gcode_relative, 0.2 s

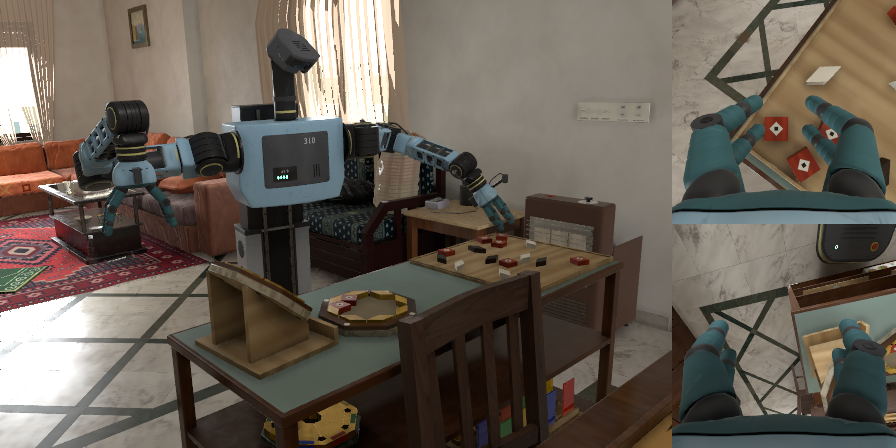R 336 -463 1061, 0 0 -100, 0 100 0, 112, tips 19 -66 131, 19 66 131, -19 66 131, -19 -66 131. L 245 640 889, 41 44 -80, 73 -68 1, 43, tips 19 30 131, 19 -30 131, -19 -30 131, -19 30 131. Base. Camera 1610 -652 1342, -87 44 -24, 46 89 -4

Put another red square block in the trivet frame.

T2 G91 G1 X-1.8 Y2.8 Z-5.0 A0.0 B0.0 C0.4 S43.0
